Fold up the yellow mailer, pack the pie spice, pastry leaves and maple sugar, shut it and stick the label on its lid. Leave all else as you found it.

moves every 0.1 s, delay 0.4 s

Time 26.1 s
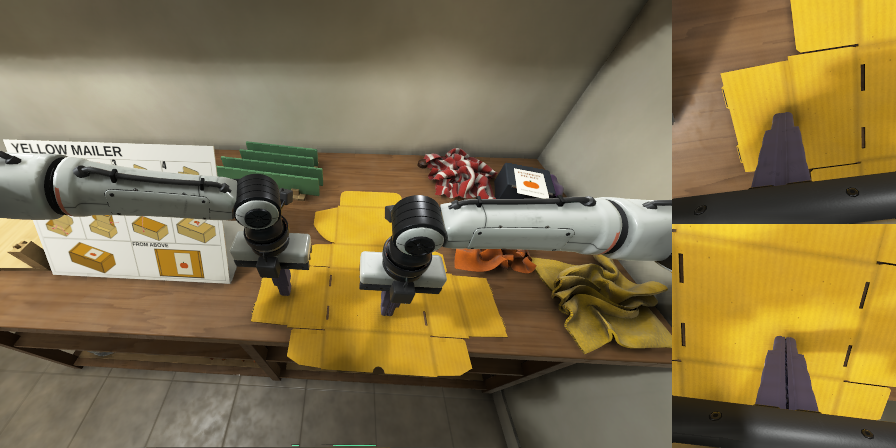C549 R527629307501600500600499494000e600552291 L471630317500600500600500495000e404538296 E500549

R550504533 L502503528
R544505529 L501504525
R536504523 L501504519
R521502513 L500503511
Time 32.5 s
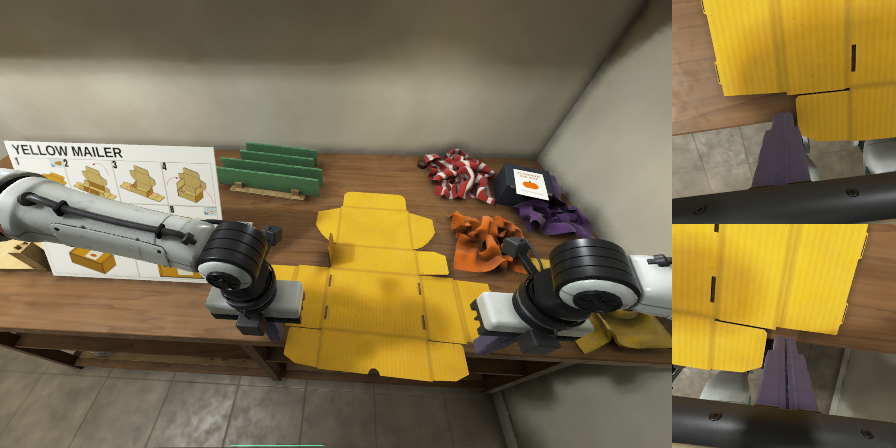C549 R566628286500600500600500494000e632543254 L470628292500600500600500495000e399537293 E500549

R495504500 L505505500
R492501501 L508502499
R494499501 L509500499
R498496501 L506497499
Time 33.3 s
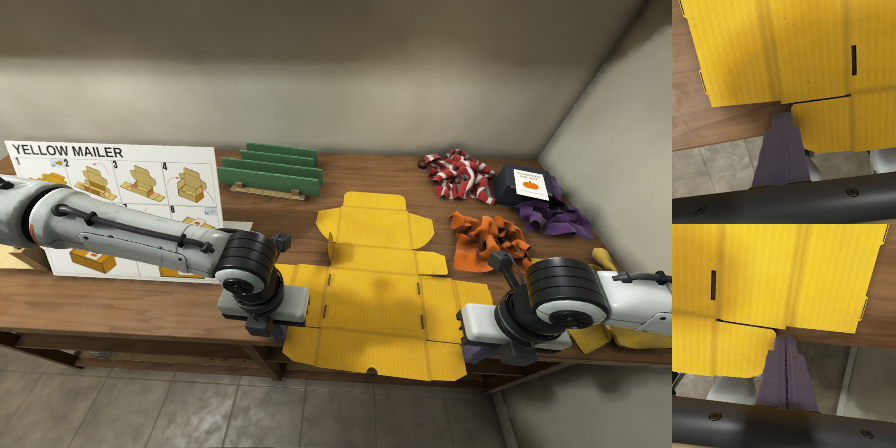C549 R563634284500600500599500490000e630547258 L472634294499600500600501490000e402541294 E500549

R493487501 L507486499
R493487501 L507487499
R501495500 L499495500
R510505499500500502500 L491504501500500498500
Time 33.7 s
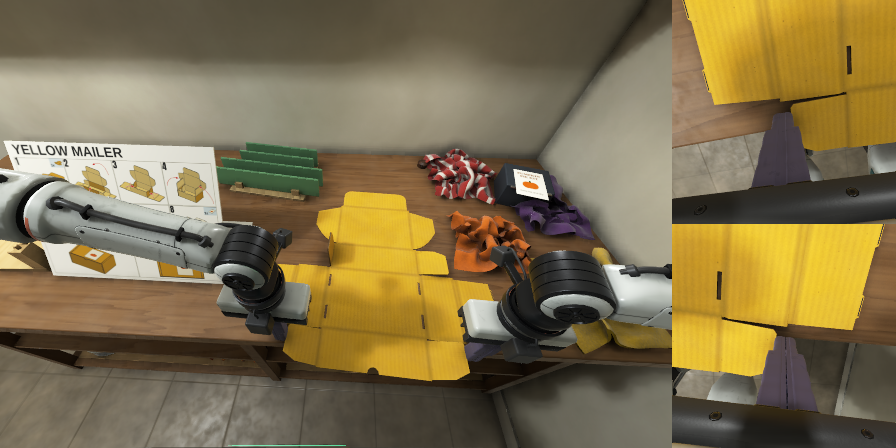C549 R562631285501600500599499490000e630546258 L472631294499600500600501490000e402539295 E500549

R509516499500500505500 L491516501500500496500
R503523500501500507500 L497523500499500492500
R496515500501500510500 L504516500499500490500
R491502501502500512500 L509503500499500489500
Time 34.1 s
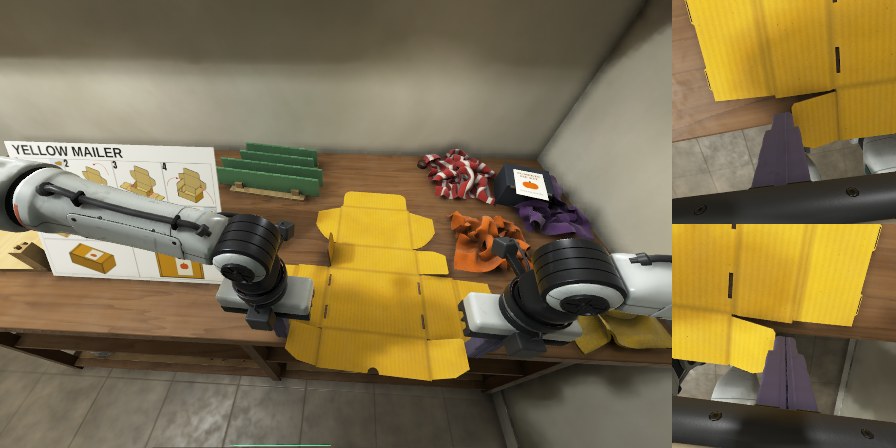C549 R561626285501600500599499490000e630545258 L473627293500600500599500490000e402536295 E500549

R491494501502500514500 L510494498498500486500
R490491500501500517500 L511490498498500482500
R487489500502500519500 L513488498498500480500
R484489501502500519500 L516488498498500481500
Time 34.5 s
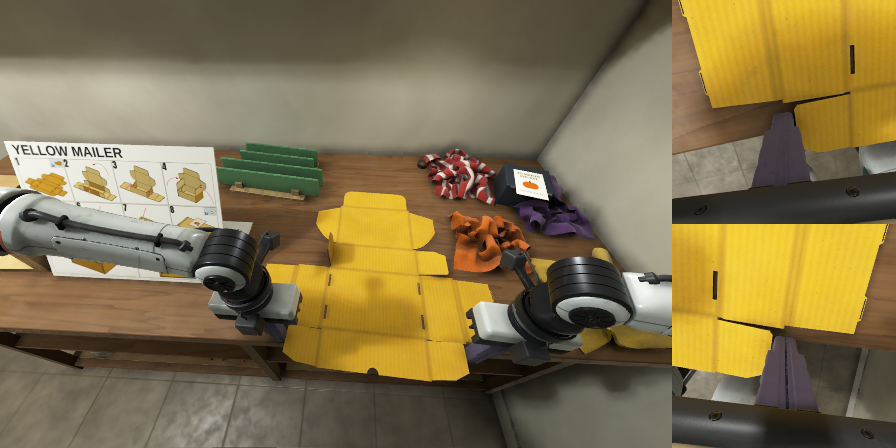C549 R562633284488599501599512490000e634544248 L472634294512599499599488490000e393542288 E500549

R480490502502500515500 L520489498499500485500e490502489
R475491503501500510500 L525491498500500490500e501500502
R474493503500500503500 L527493497500500497500
R471495503500500498500 L530495496500500503500
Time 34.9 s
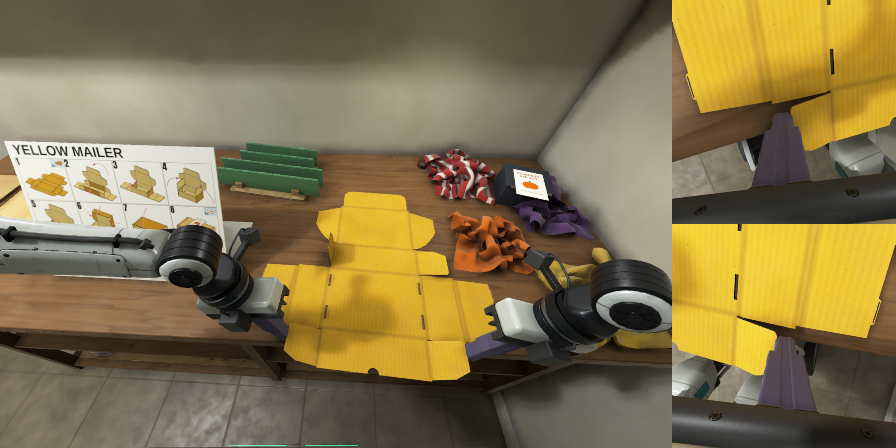C549 R561630285468595503594532490000e636541238 L474631293532595496594468491000e383543280 E500549

R469498503500500494500e490511542 L531498497500500506500
R470501503499501492500e485510550 L530501498501499508500
R472506503499500493500e482513547 L527507498501499507500
R476511503500500495500e482514538 L523511498501500504500
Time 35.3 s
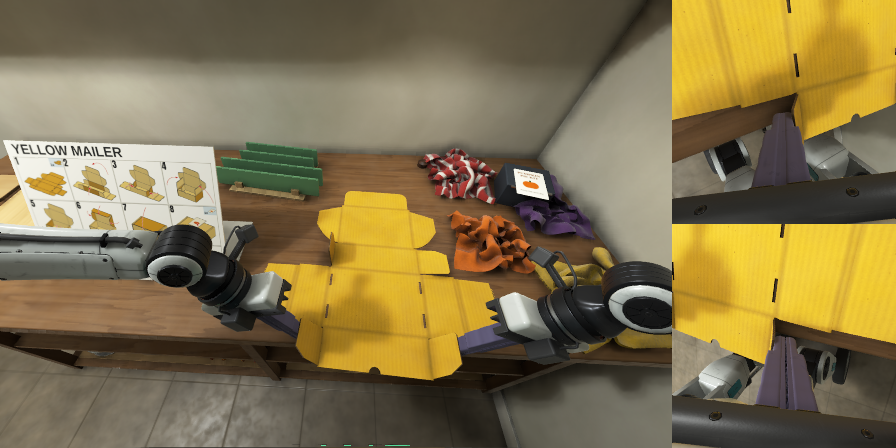C549 R549626286455589504589545491000e635542242 L485626292545589495589455491000e387544283 E500549

R483515502 L517514498
R489515501 L511515498500500501500
R495510500 L505510499
R500501499 L500502500
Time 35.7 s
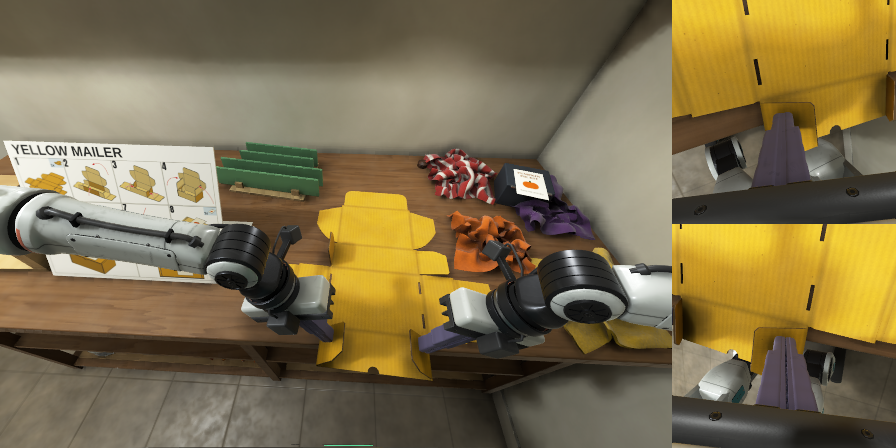C549 R538627287464593503593536490000e630546258 L497627291536593496593464491000e400544293 E500549

R511488498 L490489501
R524475497499500499500 L476475502500500500500
R539473496499500494500 L461473503501500505500
R545481495499500490500 L454481504501501510500e478476488
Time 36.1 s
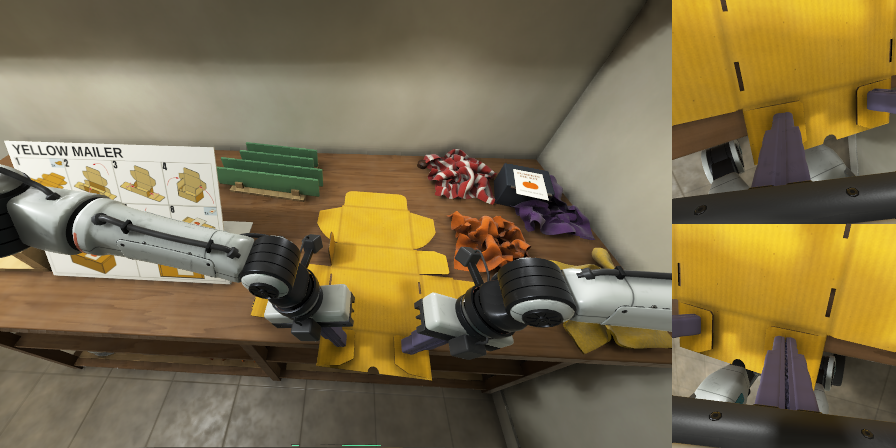C549 R533632288467594504594533490000e626551265 L502632291533594497594467491000e407547297 E500549

R531491496499500493500 L470490504500501508500e487484493
R511497499 L489497502500500503500e497493498
hold
hold
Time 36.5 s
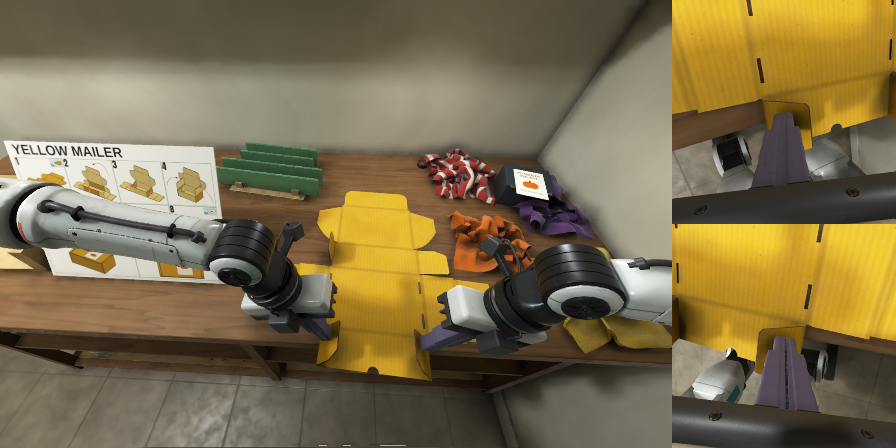C549 R543624287470595503595530490000e631544256 L492624292531595497595469491000e398541292 E500549

hold
hold
hold
R509502510499500496500 L501484506500500503500
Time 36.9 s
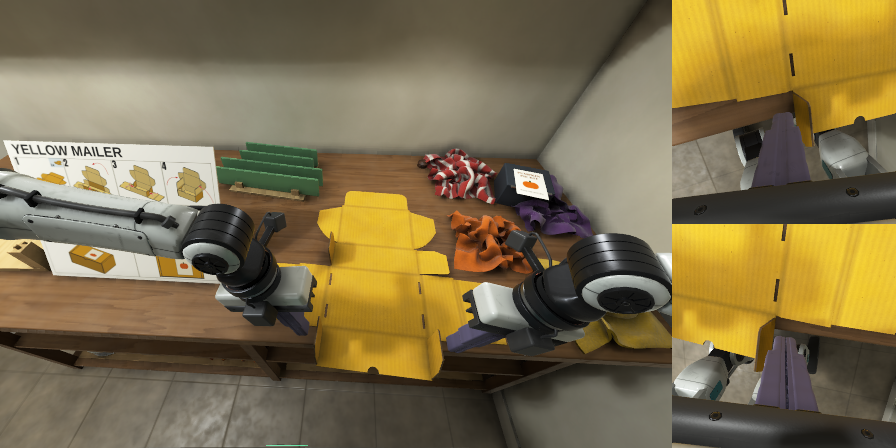C549 R551621286476597503596524490000e633542251 L484621292524597498596475490000e395536290 E500549

R517503520499500493500 L504469514501501506500
R523504529499500492500 L516473529501501506500
R524505533499500492500 L529486540500500505500
R522506536500501492500 L536496546500500503500
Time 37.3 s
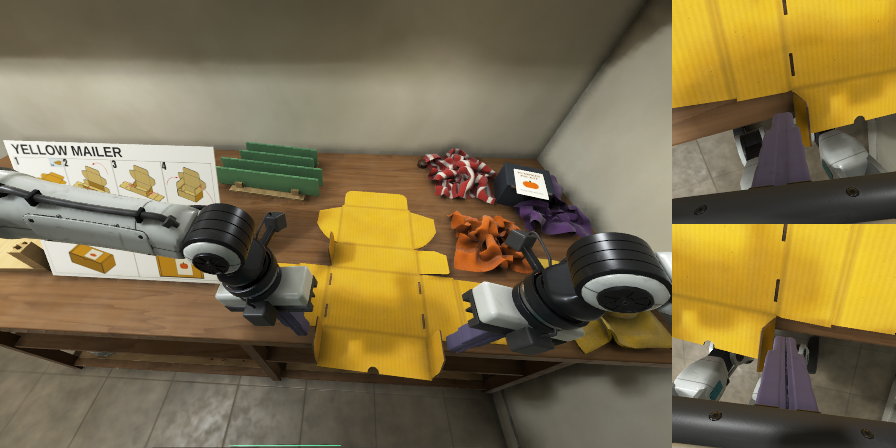C549 R551621286476597503596524490000e633542251 L484621292524597498596476490000e395537290 E500549

R519507538500501493500e490499522 L537501547500500502500e545501517
R515507539500500494500e488499524 L532507550e542504513
R512507540500500496500e487501523 L526513552
R510508540500500496500 L518523552501500500500
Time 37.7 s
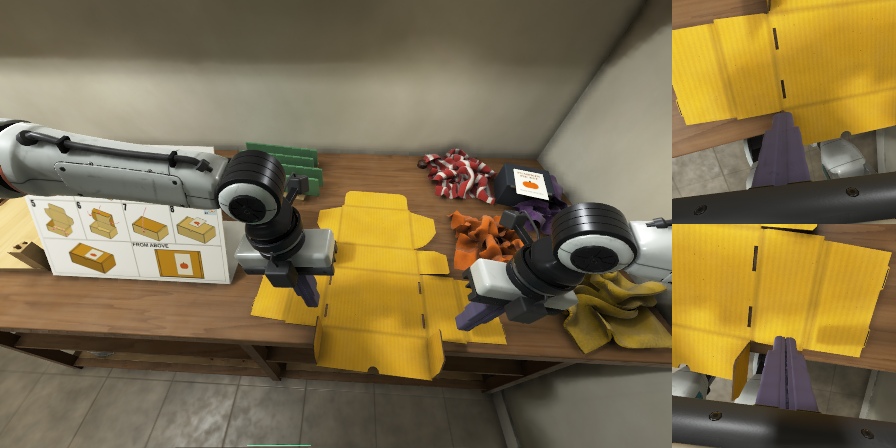C549 R559623297487599501599513489000e631542257 L491611304516599498598484489000e406530297 E500549

R509508540500500496500 L512531547
R508507535500500497500 L505539530
R506507528501500498500 L501541513
R502511516 L499532504
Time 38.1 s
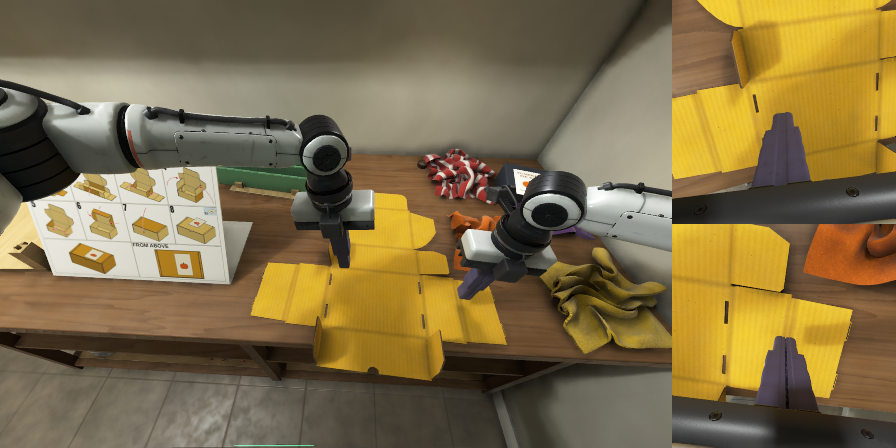C549 R566626314495600500599505489000e626543267 L505614325514599497598486489000e426533303 E500549

R499515506 L499520501
R497512501501500503500 L499510501
R496505500501500507500 L500505500501500500500
R494500501502500510500
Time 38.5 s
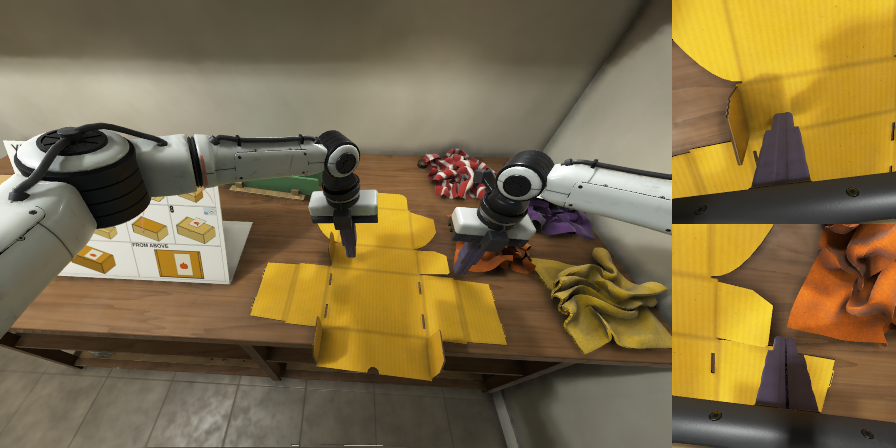C549 R570629329500600499599500489000e619545276 L508629339514599497598486489000e436544303 E500549

R491497502502500512500
R490494502501500515500
R489491502502500518500
R488490501502500519500
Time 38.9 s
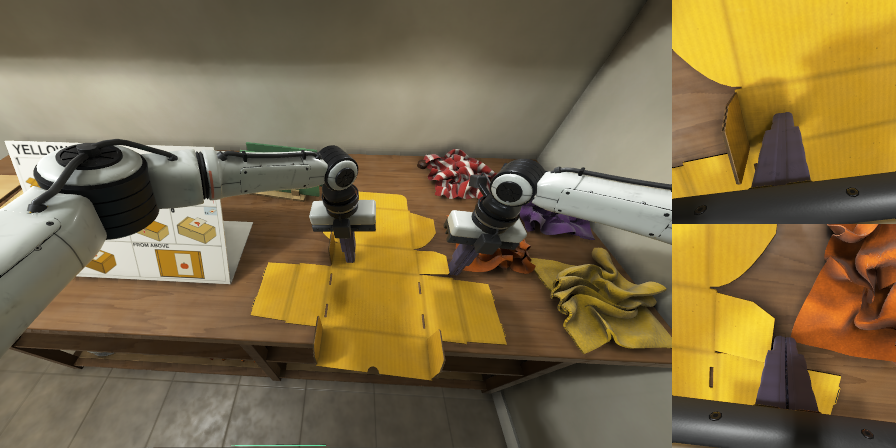C549 R568634331493600501599507489000e620547274 L508633339514599498598486489000e436547304 E500549

R485489502502500518500e508500487
R481490503502500514500
R477491503501500509500
R473493503500500503500
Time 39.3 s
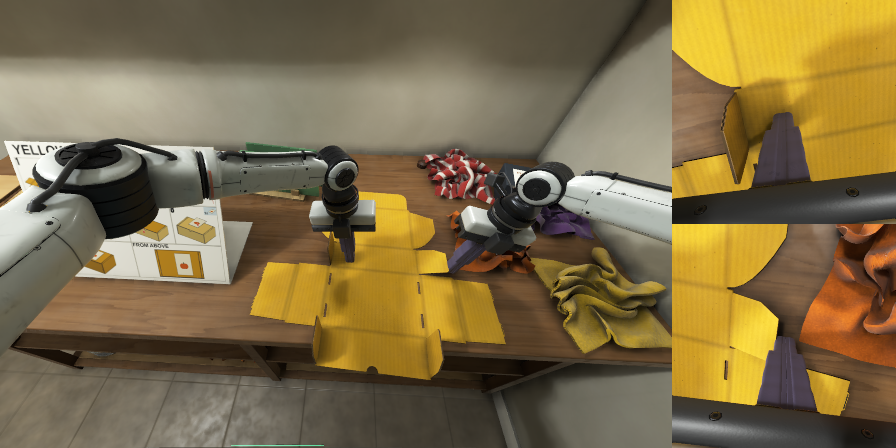C549 R566631332471596503595529489000e625548267 L507633340513599499599487489000e436546304 E500549

R470496503500500498500
R469498504499500494500
R469502504499500492500
R472507503499500493500
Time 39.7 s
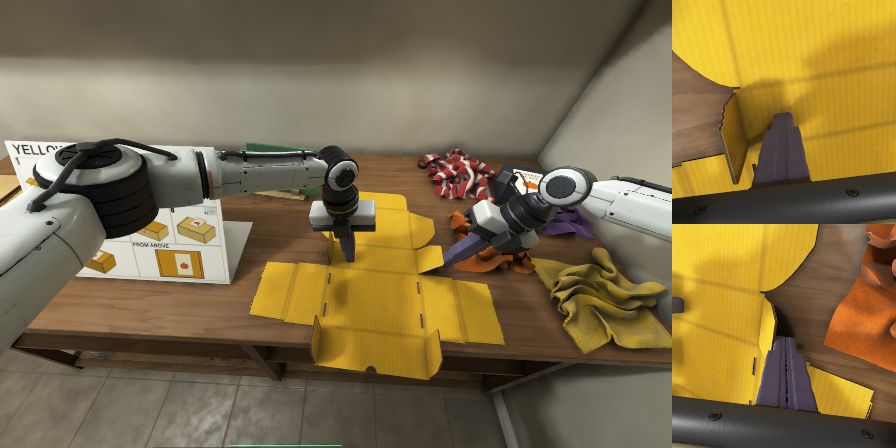C549 R559627332455589505589545490000e626548266 L508633340514599499598486489000e436546303 E500549

R477510503500500495500e483502519
R483514502500500498500e487504513
R489516502e491505508
R495511501
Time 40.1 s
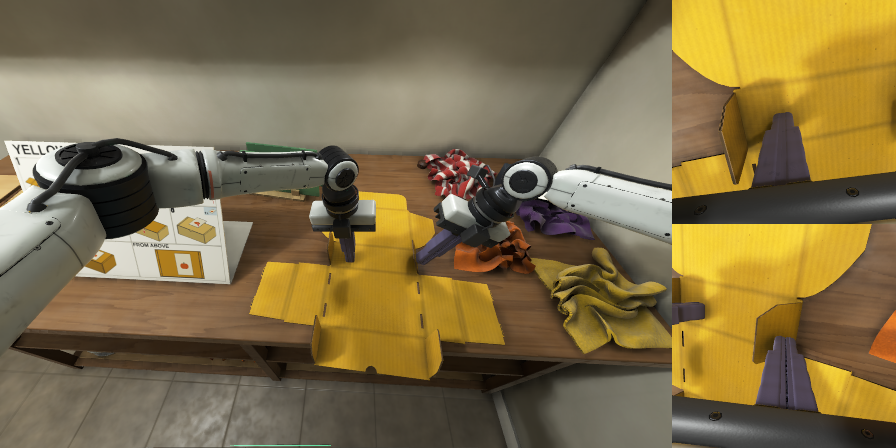C549 R546626334462592504592538490000e619549275 L508633340513599499598486489000e436546303 E500549

R500501500
R511488499
R525475498500500499500
R540474496499500494500
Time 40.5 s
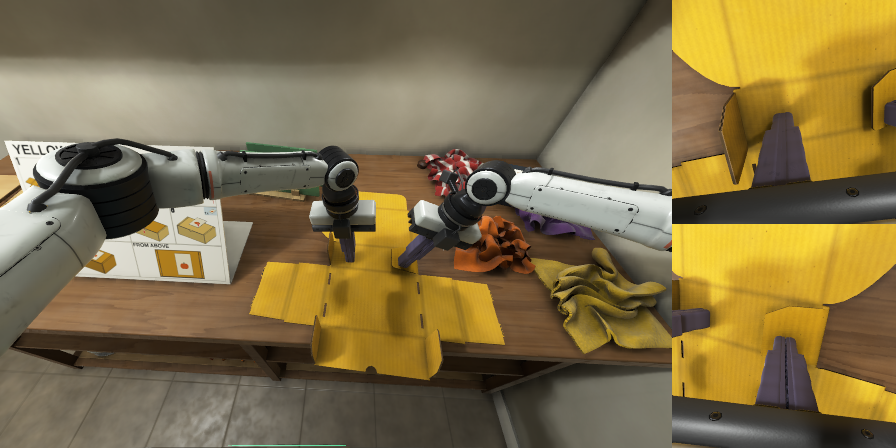C549 R538632335467594504594534489000e613550281 L508633340514599499598486489000e436547304 E500549

R545481495498500490500
R530490497499500493500
hold
hold
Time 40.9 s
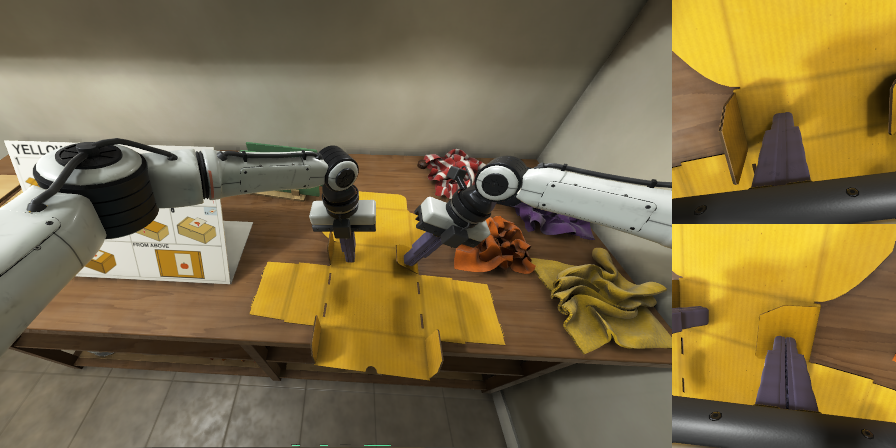C549 R543626334467594504594533489000e617548278 L508633339514599499598486489000e436547303 E500549

R500501501
hold
hold
R501494498499498498530 L500487497500500502500
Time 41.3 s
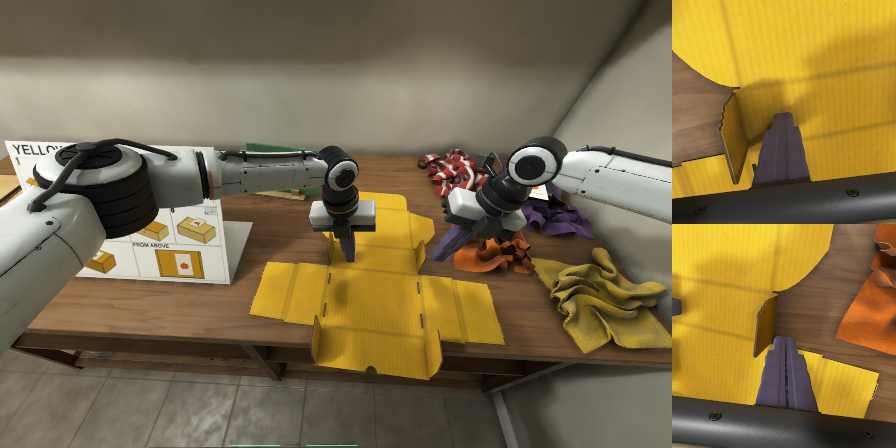C549 R556621332476597503596524489000e620544274 L508633340513599499598486489000e436547303 E500549

R501488496499497495500 L499471494500502504540e500479502
R501483492500497494500e499489503 L500465488501512505540e500474501
R500483488500497495500e500488501 L501471480502523504540e500477502
R499487484499497495500 L502481479502535503540
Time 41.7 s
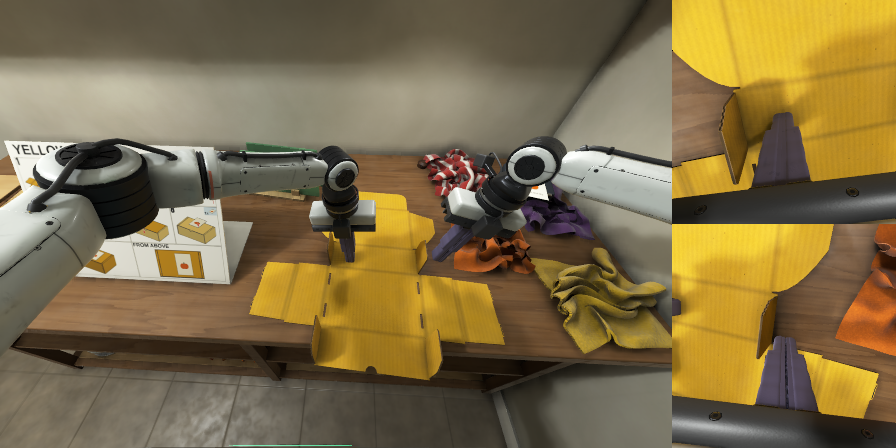C549 R556621332476597503597524489000e620544275 L508633339513599499599487489000e436545304 E500549

R498492481499497496500 L501491481502544503540
R497496479499498496500 L503496480501548502540
R496499478498499497500 L504497478501549502540e503498500
R495500478498500498500 L503498478502549502526e503496500
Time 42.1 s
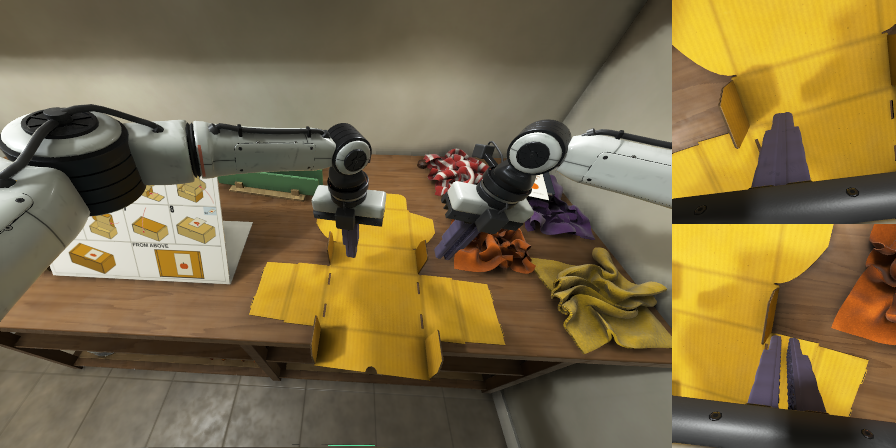C549 R556614329483599502598517494019e620540275 L508620334507600499596493471004e436537304 E500549

R496500478498500498500 L502500480502547501500e502495500
R496501477498500498500 L503507480501542501500
R496500478499500498500 L504515480501534501500
R496500478499500498500 L503527485500520501500
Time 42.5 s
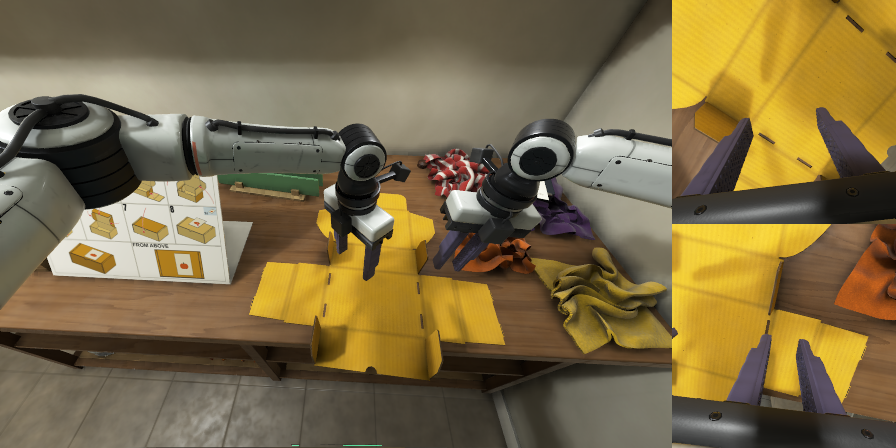C549 R555612320489599500599511496030e621539274 L509618325503600498554497416084e437536304 E500549

R495500478498500498500 L503534492
R495501478 L502530497
R495501478499500499500 L500520499
R496500477499500498500 L499513498
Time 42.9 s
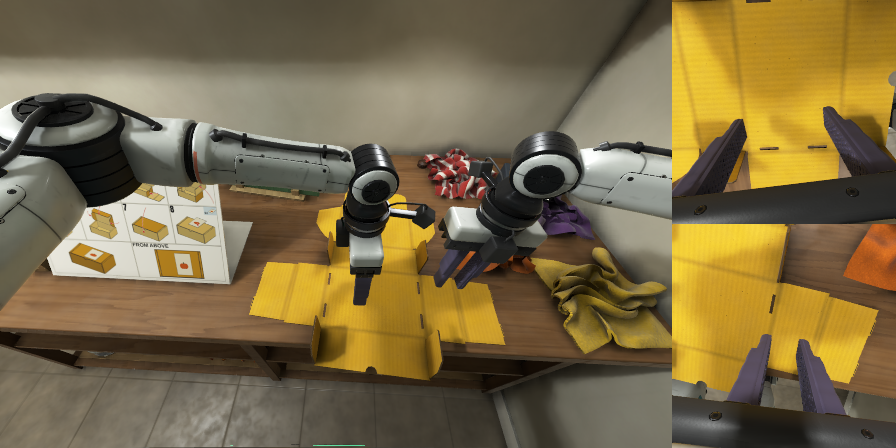C549 R553612309492600498600507496030e622538272 L511622315500600500490500400091e439538304 E500549

R496500478498500498500 L499510497
R495501478498500498500e498498503 L501508497500498500500
R495501478498500498500e499498503 L502508497500496500500
R496500479e498498502 L503508498500494500500
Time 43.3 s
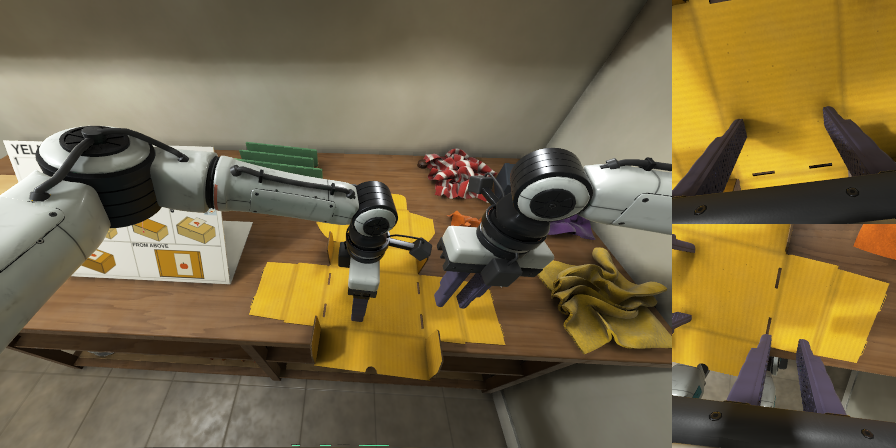C549 R551612301494600497600505496030e623539272 L511633314500600500488500401091e440543304 E500549

R496500479499500499500e498500504 L505508498500493500500e504502499
R496500482499500498500 L505508499500493500500
R497501485 L505508499500494499500
R499501491
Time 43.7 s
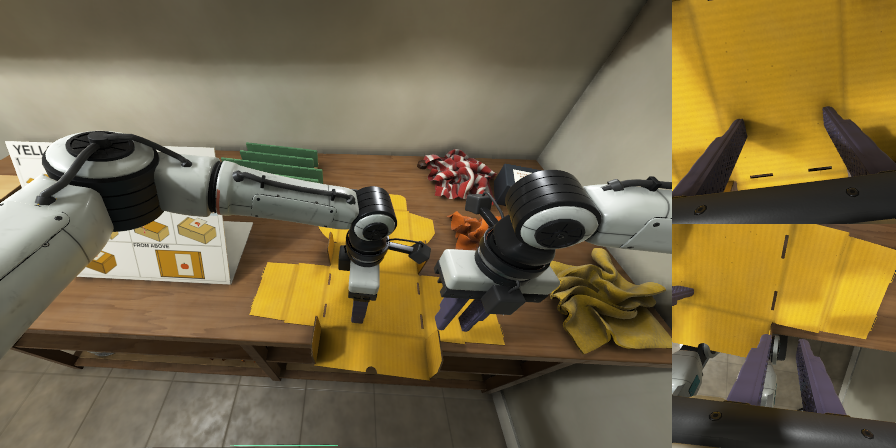C549 R549612290498600495600502496030e622538273 L512633314500600500491500400090e441544304 E500549

R500500498499500500500
L502508499500498500500
hold
hold
